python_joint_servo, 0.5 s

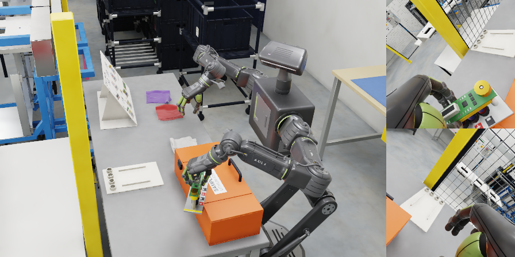R joints 104 52 -76 138 70 -90 76, 392 -134 262, 14 2 -99, 98 16 14, 42, tips 15 18 124, 23 75 126, 6 75 125, -10 40 66, -22 39 59. L joints 116 76 -96 106 97 -70 8, 468 339 260, 0 0 -100, -91 40 0, 26, tips 16 -29 124, 24 -70 126, 6 -69 125, -10 -43 56, -22 -42 51. Torso joints 418. Base. Camera 787 1458 1257, -21 -81 -55, -97 23 3
right.servo_j([1.815, 0.910, -1.319, 2.417, 1.230, -1.578, 1.329])
right.gripper.move(0.042)
right.move_thumb(0.015, 0.018, 0.124)
right.move_index(0.023, 0.075, 0.126)
right.move_middle(0.006, 0.075, 0.125)
right.move_ring(-0.010, 0.040, 0.066)
right.move_little(-0.022, 0.039, 0.059)
left.servo_j([2.028, 1.322, -1.674, 1.843, 1.692, -1.225, 0.132])
left.gripper.move(0.026)
left.move_thumb(0.016, -0.029, 0.124)
left.move_index(0.024, -0.070, 0.126)
left.move_middle(0.006, -0.069, 0.125)
left.move_ring(-0.010, -0.043, 0.056)
left.move_little(-0.022, -0.042, 0.051)
torso.move(0.418)
base.move(0.000, 0.000, 0.000)

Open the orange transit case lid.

right.servo_j([1.814, 0.910, -1.320, 2.416, 1.229, -1.578, 1.329])
right.move_index(0.023, 0.076, 0.126)
right.move_ring(-0.010, 0.040, 0.067)
right.move_little(-0.021, 0.039, 0.059)
left.servo_j([2.030, 1.320, -1.672, 1.839, 1.695, -1.229, 0.131])
left.gripper.move(0.011)
left.move_thumb(0.020, -0.064, 0.109)
left.move_index(0.022, -0.051, 0.120)
left.move_middle(0.006, -0.052, 0.118)
left.move_ring(-0.011, -0.043, 0.056)
base.move(-0.011, 0.018, 0.000)
